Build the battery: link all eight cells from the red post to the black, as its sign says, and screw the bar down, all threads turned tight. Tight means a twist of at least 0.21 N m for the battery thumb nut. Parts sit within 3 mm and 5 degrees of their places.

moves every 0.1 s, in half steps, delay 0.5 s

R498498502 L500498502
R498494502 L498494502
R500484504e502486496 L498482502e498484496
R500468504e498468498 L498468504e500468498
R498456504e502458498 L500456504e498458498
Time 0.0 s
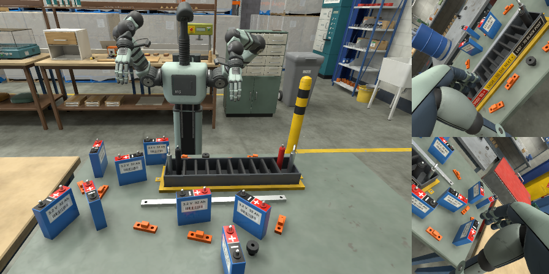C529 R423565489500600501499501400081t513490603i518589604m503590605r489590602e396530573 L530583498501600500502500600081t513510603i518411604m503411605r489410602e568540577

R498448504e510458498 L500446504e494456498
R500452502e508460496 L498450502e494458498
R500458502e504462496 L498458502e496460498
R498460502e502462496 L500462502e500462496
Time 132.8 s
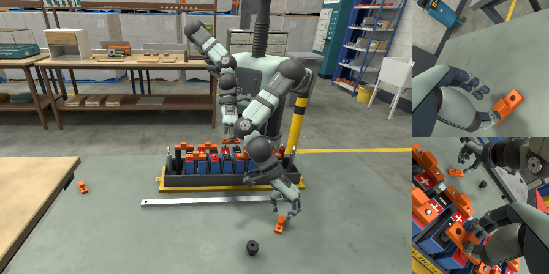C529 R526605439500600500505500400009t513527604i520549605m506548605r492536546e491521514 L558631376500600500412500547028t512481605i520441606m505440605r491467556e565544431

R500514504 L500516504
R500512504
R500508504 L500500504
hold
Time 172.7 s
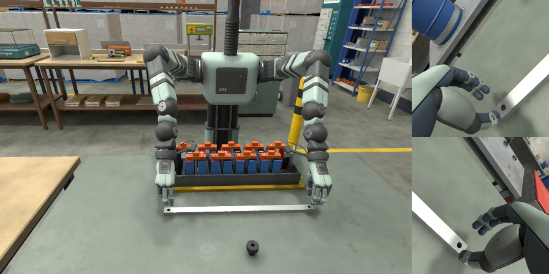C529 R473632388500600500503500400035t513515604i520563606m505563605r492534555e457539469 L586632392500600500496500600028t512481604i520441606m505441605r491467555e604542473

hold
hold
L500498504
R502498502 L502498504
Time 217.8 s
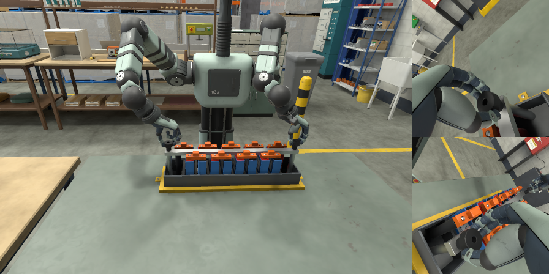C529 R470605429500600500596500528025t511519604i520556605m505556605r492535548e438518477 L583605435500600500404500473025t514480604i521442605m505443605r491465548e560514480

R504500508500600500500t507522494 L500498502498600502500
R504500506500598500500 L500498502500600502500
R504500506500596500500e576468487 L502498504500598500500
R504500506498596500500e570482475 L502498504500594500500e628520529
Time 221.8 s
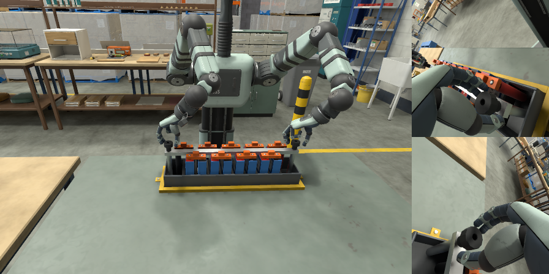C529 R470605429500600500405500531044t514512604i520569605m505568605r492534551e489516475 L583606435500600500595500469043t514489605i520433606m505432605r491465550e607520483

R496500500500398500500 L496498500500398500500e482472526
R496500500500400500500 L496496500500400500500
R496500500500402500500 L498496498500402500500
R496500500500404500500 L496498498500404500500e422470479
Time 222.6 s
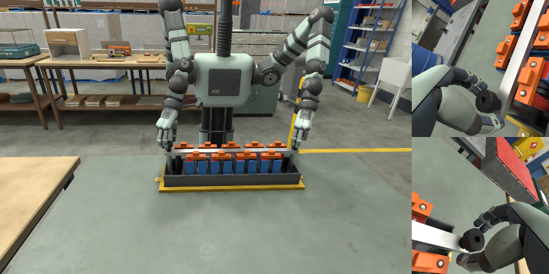C529 R470606429500600500468500405044t513511605i520568605m505568605r492534555e468500492 L583606435500600500532500595044t513489605i520433606m505432605r491466556e612507504

R500500502500396500500 L502500500500396500500
R500498502500396500500 L500500502500396502500
R502498502500396502500 L502500502500396502500
R504498502500398502500 L504500502500396500500
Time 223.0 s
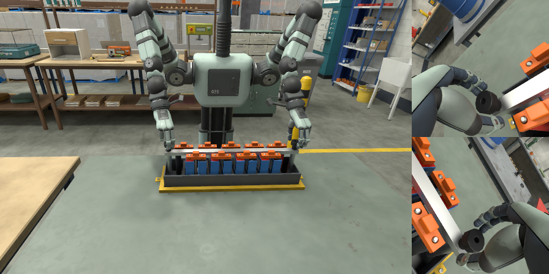C529 R470605429501600500539500408044t513511605i520568605m505568605r492534555e441504495 L582606435499600500461499592044t513489605i520433606m505432605r491466556e597504498

R506498504500398500500 L506500504500396500500
R504498504500396500500 L504500504500398502500
R502498504500398502500 L502500504500398502500e470552456
R502498504500398502500 L502500504502398502500e468552462
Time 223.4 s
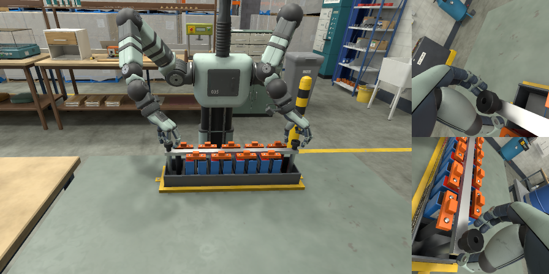C529 R469605429500600500593500464044t513511605i520568605m505568605r492534555e431512491 L582605435500600500407500536044t513489605i520433606m505432605r491466556e577506487

R502498506502398502500 L502498504500400502500
R502498506502398502500 L502498504500400502500e494548468
R504498504500400502500 L502500506500400502500
R504498504500422500500 L502498506502422500500e522528482
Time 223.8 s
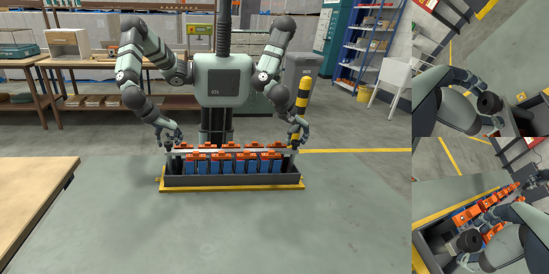C529 R470606429500600499591500541044t513511605i520568605m505568605r492534555e438518478 L583606435500600499409500459044t513489605i520433606m505432605r491466556e569516477

R502498504500454500500 L504500506500454502500
R498498504500480500500 L500500506500478502500
R498498504500494500500
hold
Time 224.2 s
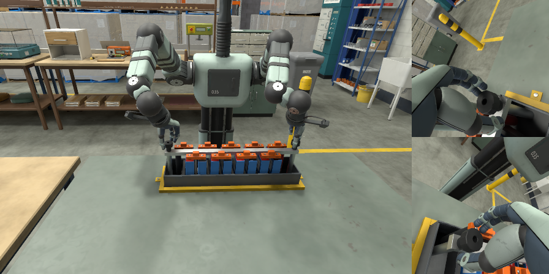C529 R470606429500600500535500594044t513511605i520568605m505568605r492534555e454522467 L583605434500600499465499406044t513489605i520433606m505432605r491466556e565526470

hold
Ri500499500 Li500501500m500501500
Rt500504500i500496500m500496500 Lt499496500i500505500m500504500
Rt500505500i500495500m500495500 Lt499495500i500506500m500505500
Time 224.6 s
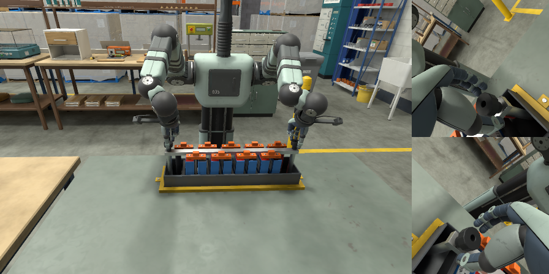C529 R470605429500600500504500600044t513511605i520568605m505568605r492534555e466523465 L583606435500600500497500400044t513489605i520433606m505432605r491466556e570529467

Ri500495500 Li500506500m500505500
Rt499505500i500495500m500495500 Lt500495499i500507499m500505500
Rt499504500i500495500m500495500 L500498504t500495499i500507499m500505500
Rt500505500i500495500 Lt500495500i500507500m500505500
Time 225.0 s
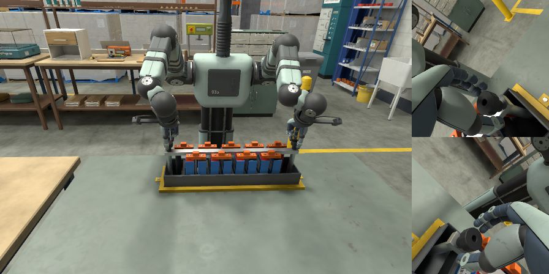C529 R470605429500600500504500600044t513511605i520567605m505568605r492534555e466523465 L583606434500600500496500400044t513489605i520433606m505433605r491466556e570529467

Rt500505500i500495500m500495500 Li500501500m500505500
Rt500501500i500501500m500496500 Lt500499500i500501500m500501500
Rm500495500 Lt501491498i499505498m500503498r500500499
Rt501508498i499496499m500499499 Lt501486496i499508497m500506497r500500497
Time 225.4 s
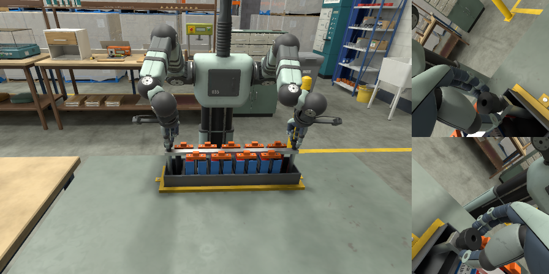C529 R470605429500600500504500600032t513516605i520561605m505561605r492534555e466523465 L583606435500600500496500400031t512483604i520441605m505439605r491466556e570529467

Rt501515496i499492498m500496498r500500498 Li499508498
Lt501486497i499509498m500507498
R500500504500508500500t501515497i499492499m500494498r500500497 L500500504500508500500r500500498
R500500504500520500500 L500500504500520500500r500500498
R500500504500548500500t502515496i499491498m500494498r500500498 L500498504498548498500r500500498
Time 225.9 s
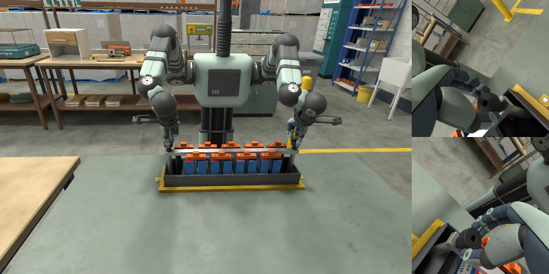C529 R470605429500600500504500600028t512518605i520560605m505557606r492534555e466523465 L583605435499600500496500400026t513481604i520443605m505442605r491466555e570529467

R500500504498580500500t503518495m500493497r500500498 L500500504498580498500t501485497m500507498r500500498
R498500504498598500500t503520494i499490497r500500498 L498498504500598498500r500500498
R500500506500602498500t504521493m499492497r500500498 L500498504500602500500r500499498
R500500506500602498500i498490497r500500498 L500500504500602500500t501484495i498510497m500508497r500499498
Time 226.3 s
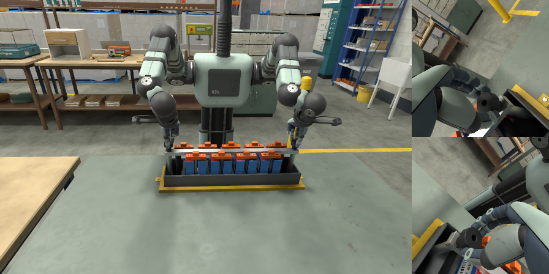C529 R470605429500600500509500600025t512520604i520559605m505557605r492534553e465524465 L583605435499600500491500400025t513480604i521444605m505442605r491466552e569529467

R502500506500602500500t505521494r500501498 L500500504500604500500t501482495i498511497m500509497
R502498506500602500500t506521494e441478559 L500498504500602500500t501481495i498512497m500510497r500499499
R502498506500604498500 L500498504498602500500r500499499
R502500506500602500500i499491498m500493498r500501499 L500498504498602500500
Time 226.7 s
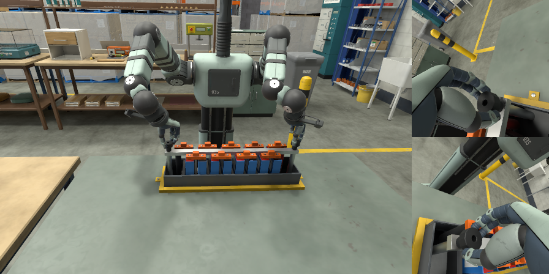C529 R470606429500600500565501576024t510520604i520558605m505556604r492534550e451522469 L583605435500600500435500424025t513480605i521443606m505443605r491466549e563523472

R504500506500604500500 L500500504500602500500t500482494i498513496r500499499
R504500506498604500500 L500500502500604500500
R504500506498602500500 L500498502500604500500
R504500506500600500500 L500498504500600500500
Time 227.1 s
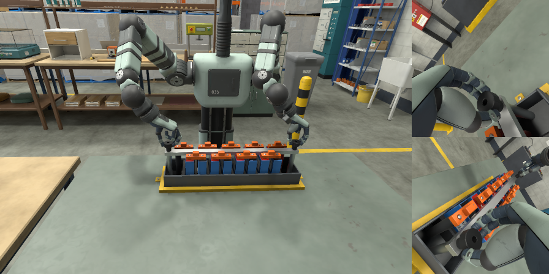C529 R470605429500600500600500508025t511519604i520557605m504556604r492535548e436517481 L583605435500600500400500492024t514480604i521443606m505442605r491465548e560512483

R504500506500596500500 L502500504498596502500
R504500506500594500500e582466489 L502500504500594502500
R504500506500594500500e574480477 L502498504500592500500e612512525
R504500504500596500500e564498461 L502498504500594500500e596520519
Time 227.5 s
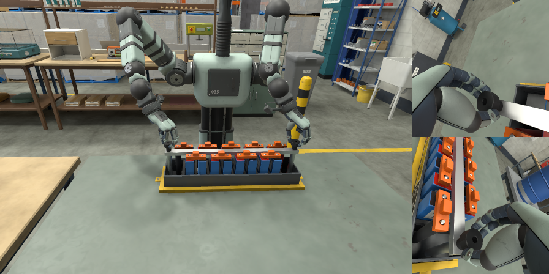C529 R469605429500600500576500435024t511520604i520557605m504556605r492536547e430511493 L583606435501600500424500565024t513479604i521443606m505441606r491464547e566503493

R504498504498598500500e576506449 L500498504500598500500
R504498502498602500500t507520494i498489497m501491496r499501499 L502500504500604500500
R504498502498604500500 L502500504500604500500
R504498502498604500500 L502498504500604500500
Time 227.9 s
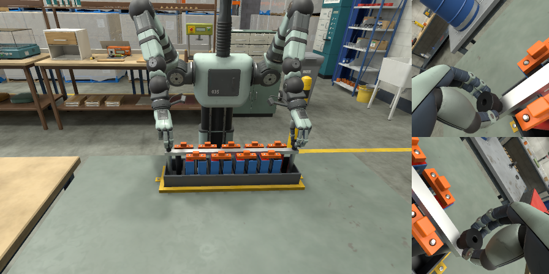C529 R469606429500600501512500401024t511520604i520558605m504557605r492536547e442504495 L583606435500600500488500599024t512479604i521443606m505441606r491464547e589500500

R504498500500604500500 L502498504500604498500t503483496i498510497
R504498500500604500500 L500498504500602498500i498511497
R502498500498602500500 L500500504500602498500t504482495m500511496
R502496500498602500500 L502500504500602498500
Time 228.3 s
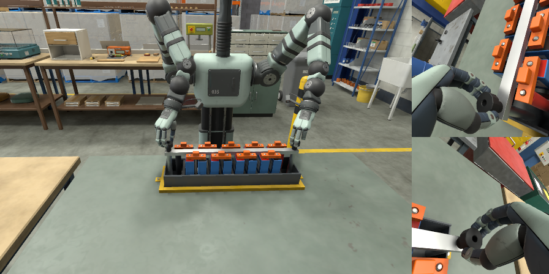C529 R469606429500600500441501419024t512521604i520558605m505557605r491536547e459503487 L583606435500600499559501581024t511480604i521444605m505442606r491464547e608506503

R502496500500604498500 L502498504500602498500
R502498500500604498500e534556460 L500498504502602498500
R502498500498604500500e536554466 L500500504502602498500
R502498500498602500500 L500498504500602498500
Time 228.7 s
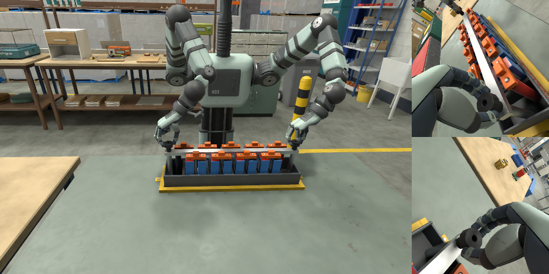C529 R470606429500600500401500485025t512521604i520558605m505557605r491537546e477509479 L583606435500600499599500515025t512480604i520444606m505442606r491464547e612514494

R502498500498602498500e500546468 L500498504500602498500
R502498502498590498500 L500498504500590498500
R500496502500560498500e480520484 L500498504500560498500
R500496502500532500500t502520494 L500498504500530498500t500481494
